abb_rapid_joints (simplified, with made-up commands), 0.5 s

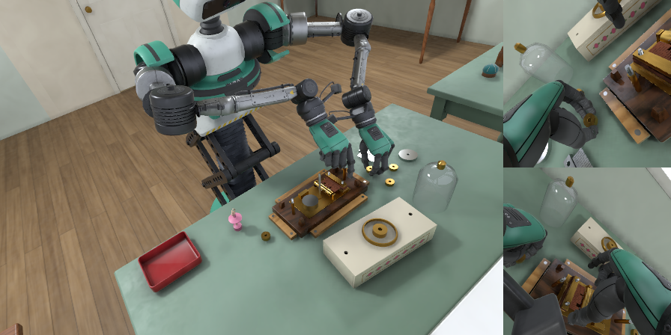R joints 105 15 -103 99 57 -76 91, 520 57 102, 0 -1 -100, 100 0 0, 59, tips 15 -4 124, 15 97 125, 6 44 74, -10 40 66, -21 39 60. L joints 91 58 -101 110 48 -51 59, 540 187 18, -1 0 -100, -99 16 1, 16, tips 15 -28 124, 24 -58 125, 6 -59 125, -10 -43 56, -22 -42 51. Torso joints 220. Base. Camera 966 -426 674, -68 35 -64, 56 81 -16
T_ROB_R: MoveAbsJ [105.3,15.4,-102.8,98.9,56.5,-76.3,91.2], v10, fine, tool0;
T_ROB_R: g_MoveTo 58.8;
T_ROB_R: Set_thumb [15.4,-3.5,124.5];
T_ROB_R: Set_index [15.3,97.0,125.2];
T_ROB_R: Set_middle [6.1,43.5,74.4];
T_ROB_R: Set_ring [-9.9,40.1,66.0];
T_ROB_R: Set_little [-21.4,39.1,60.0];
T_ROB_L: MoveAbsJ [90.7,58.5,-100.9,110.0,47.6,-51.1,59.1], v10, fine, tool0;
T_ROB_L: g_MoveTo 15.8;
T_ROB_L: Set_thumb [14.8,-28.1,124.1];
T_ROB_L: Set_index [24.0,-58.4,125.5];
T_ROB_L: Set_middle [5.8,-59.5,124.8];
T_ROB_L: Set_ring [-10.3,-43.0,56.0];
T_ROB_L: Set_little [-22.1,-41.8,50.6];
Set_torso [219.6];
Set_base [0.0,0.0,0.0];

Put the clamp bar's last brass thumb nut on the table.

T_ROB_R: Set_thumb [15.4,-3.8,124.4];
T_ROB_R: Set_index [15.3,97.1,125.2];
T_ROB_R: Set_middle [6.1,43.5,74.5];
T_ROB_R: Set_ring [-10.0,40.1,66.1];
T_ROB_R: Set_little [-21.2,39.1,60.2];
T_ROB_L: MoveAbsJ [90.2,58.3,-100.8,109.7,47.3,-50.8,59.2], v10, fine, tool0;
T_ROB_L: g_MoveTo 1.0;
T_ROB_L: Set_thumb [15.5,-44.4,120.0];
T_ROB_L: Set_index [22.1,-50.3,122.4];
T_ROB_L: Set_middle [5.6,-50.0,120.3];
T_ROB_L: Set_ring [-10.7,-42.5,55.7];
T_ROB_L: Set_little [-21.8,-41.8,50.5];
Set_base [0.0,-0.1,0.0];
